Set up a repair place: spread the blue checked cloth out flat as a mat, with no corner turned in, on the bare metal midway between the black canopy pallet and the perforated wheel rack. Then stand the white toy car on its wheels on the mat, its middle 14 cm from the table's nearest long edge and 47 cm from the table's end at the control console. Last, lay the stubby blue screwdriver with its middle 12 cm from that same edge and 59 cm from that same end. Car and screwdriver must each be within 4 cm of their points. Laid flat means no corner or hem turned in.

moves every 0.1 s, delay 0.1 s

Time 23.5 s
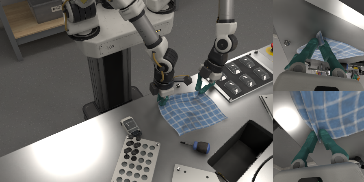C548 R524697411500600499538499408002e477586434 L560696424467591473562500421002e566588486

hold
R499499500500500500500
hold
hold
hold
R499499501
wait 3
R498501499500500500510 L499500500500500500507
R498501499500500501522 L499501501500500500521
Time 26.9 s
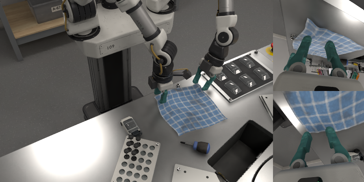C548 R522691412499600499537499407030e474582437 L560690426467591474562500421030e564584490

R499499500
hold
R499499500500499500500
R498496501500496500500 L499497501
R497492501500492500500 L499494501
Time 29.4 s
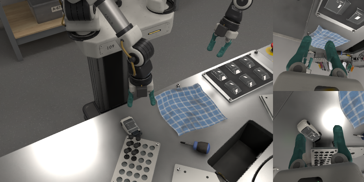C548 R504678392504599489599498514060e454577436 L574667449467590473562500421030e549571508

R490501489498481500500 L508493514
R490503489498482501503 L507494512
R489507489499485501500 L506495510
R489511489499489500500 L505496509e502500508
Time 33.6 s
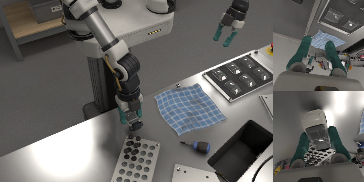C548 R500682384507599488587500549040e450582429 L579664457467591474562500421030e549570513

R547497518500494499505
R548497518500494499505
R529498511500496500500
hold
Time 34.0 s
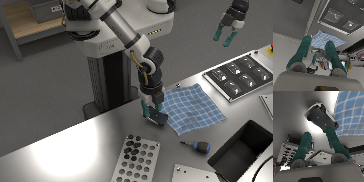C548 R519682390508599489583500556031e459584428 L580664457467591474562500421030e549570513

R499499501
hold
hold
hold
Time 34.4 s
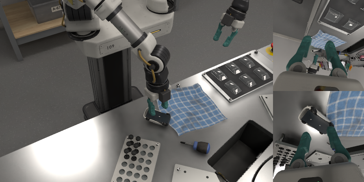C548 R519682391508599489582500557035e459584428 L579664457467591474562500421030e549570513

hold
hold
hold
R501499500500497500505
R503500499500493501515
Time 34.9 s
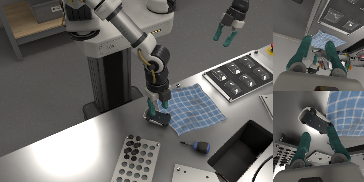C548 R519682391508599489582500557035e459585428 L579664457467590474562500421030e549570513

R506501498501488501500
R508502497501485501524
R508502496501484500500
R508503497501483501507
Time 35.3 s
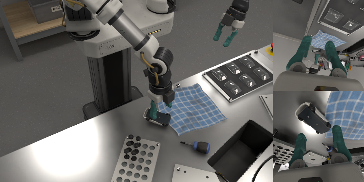C548 R523682389508599492570500571059e460588424 L579664457467590474562500421030e549570513

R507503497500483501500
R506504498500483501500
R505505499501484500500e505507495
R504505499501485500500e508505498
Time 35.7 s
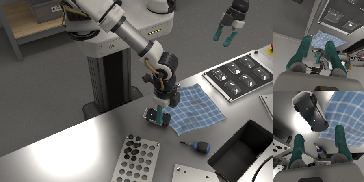C548 R526684388508600495550500587066e461592421 L579664457467591474562500421030e549570513

R502504500500488501500e507503499
R501503500500492501500e505503499
R500501500500496500500
hold
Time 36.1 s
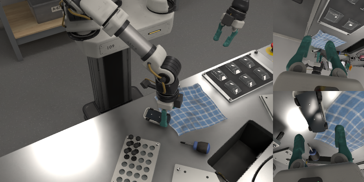C548 R527686387508600497535500594066e463593420 L579664457467590474562500421030e549570513

hold
R499502501503500498497
R499505501507499497495
R498506500509499496500
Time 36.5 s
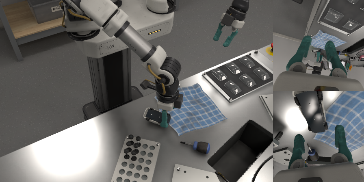C548 R527687388509600500535496594066e462595419 L579664457467590474562500421030e549570513

R499507500508499496500e497512491
R500510500505500498500
R501512502
R500507502
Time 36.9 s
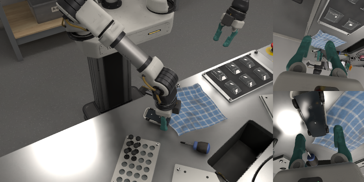C548 R527691387513599510534486593061e462600416 L579664457467591474562500421030e549570513

hold
R499499500
R499499500500500499479
hold
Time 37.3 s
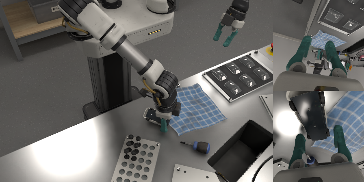C548 R527693388513599510534486593061e462600415 L579664457467591474562500421030e549570513

hold
hold
hold
R500499501500500500493
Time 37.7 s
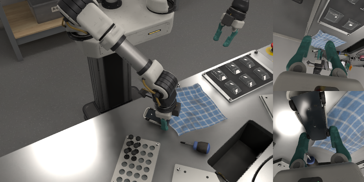C548 R527693388514599510534486593043e462600415 L579664457467590474562500421030e549570513

hold
hold
R499499501499500500500
R498495501497500501500
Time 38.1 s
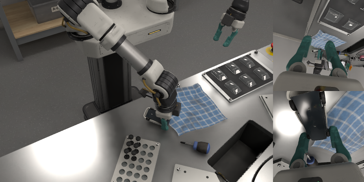C548 R527693388514599510534486593043e462600416 L579664457467591474562500421030e549570513

R497491501494501502500
R496488501492501504500
R495486502491501504500
R492484504494500502500
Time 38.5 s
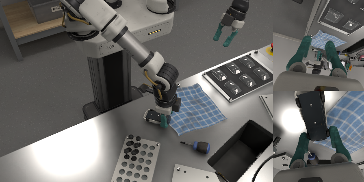C548 R526688388509600499535498594043e463593421 L579664457467590474562500421030e549570513

R489483505498500501500
R488484504
R489487504
R493492503
